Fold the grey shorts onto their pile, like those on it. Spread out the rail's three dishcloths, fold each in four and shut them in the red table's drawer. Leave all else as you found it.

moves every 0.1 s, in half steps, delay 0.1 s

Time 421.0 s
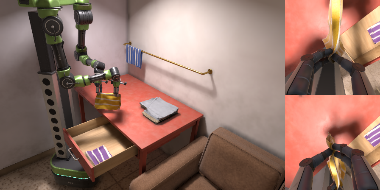C528 R452697613499600500490500401000t500493642i512508645m488509645e370646569 L413697616500600500490500400000t500505641i512492645m488492644e359640701

B500500421
L498500501 B500500424
B500500427
B500500432
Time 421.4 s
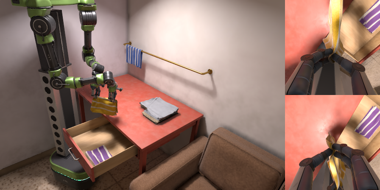C528 R446697590499600500467500406000t500493642i512508645m488509645e357646567 L410697602500600500467500405000t500505641i512492645m488492644e377640697

B500500437
B500500442
B500500448
B500500455
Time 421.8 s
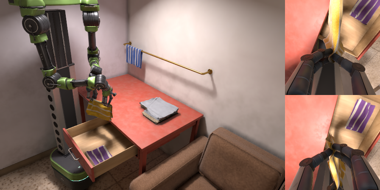C528 R438697573499600500450500413000t500493642i512508645m488509645e345646567 L405697592500600500451500413000t500505641i512492645m488492644e390640691

B500500462
B500500470
B500500477
B500500485
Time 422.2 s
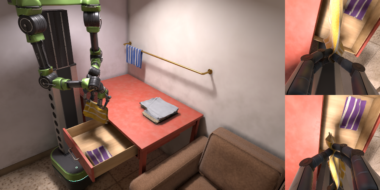C528 R432697564499600500441500419000t500493642i512508645m488509645e339646568 L401697586500600500442500419000t500505641i512492645m488492644e397640686

B500500492
hold
hold
hold
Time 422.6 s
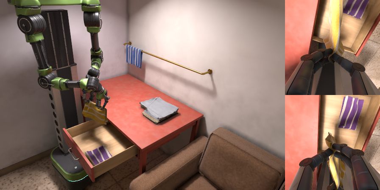C528 R431697562499600500440500420000t500493642i512508645m488509645e337646568 L400697585500600500440500420000t500505641i512492645m488492644e399640685

R499500501
R499508501e500510500 L499508501e500510500
R497524500e500526500 L499526501e500526500
R497544500e500542500 L499544501e500542500
R497558500e500550500 L497558500e500550500
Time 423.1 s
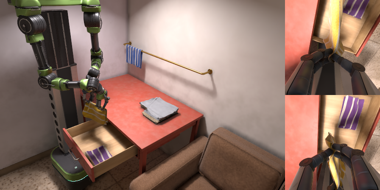C528 R431699563499600500440500420000t500493642i512508645m488509645e337647568 L400699585500600500440500420000t500505641i512492645m488492644e399641685

R499562501e500552500 L497562500e500552500
R499556501e500552500 L497558500e500552500
R499550501e500552500 L499550501e500552500
R499538501e500552500 L499538501e500552500
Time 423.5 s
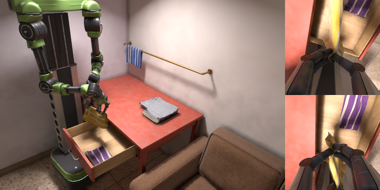C528 R431709563499600500440499420000t500493642i512508645m488509645e337656568 L400709585500600500440500420000t500505641i512492645m488492644e399651685

R499522501e500538500 L499522501e500538500
hold
hold
hold
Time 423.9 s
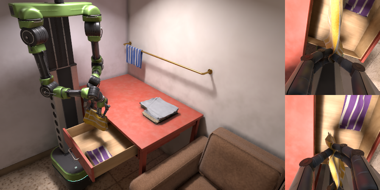C528 R431714563499600500440500420000t500493642i512508645m488509645e337663568 L400714585500600500440500420000t500505641i512492645m488492644e399658685

hold
R499500499
hold
hold
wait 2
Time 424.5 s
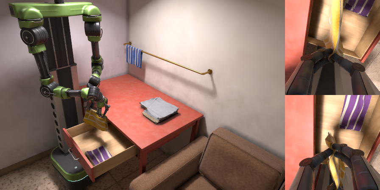C528 R431714562499600500440500420000t500493642i512508645m488509645e337663568 L400714585500600500440500420000t500505641i512492645m488492644e399658685

R497502500500502500500 L499502501500502500500
R497504500501506499500 L501504504501506499500
R497510497503510497500 L504510507503510497500
R496512496504514496500 L507514510503514497500
R496518496504518496500 L511518514504518496500
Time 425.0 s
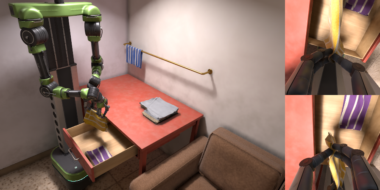C528 R431715562500600501436501423000t500493642i512508645m488509645e336663568 L401716586501600501437502422000t500505641i512492645m488492644e399658685

R496522496506520494500 L514522517506520494500
R497526497506520494500 L516524515507520493500
R499528499507516493500 L514528514507516493500
R501528501506512491500 L513528513508512491500
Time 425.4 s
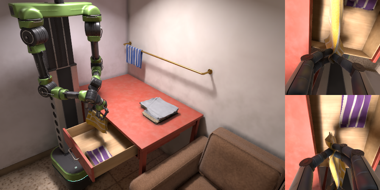C528 R431720562503600504428505431000t500493642i512508645m488509645e333664569 L404720589505600504428506431000t500505641i512492645m488492644e398658684

R504530504507510490500t500516492 L513530513508510491500
R507530507507508490500 L513530513508508491500
R509530508508506489500 L514532514508506491500
R510532510508504489500 L516532515508504489500
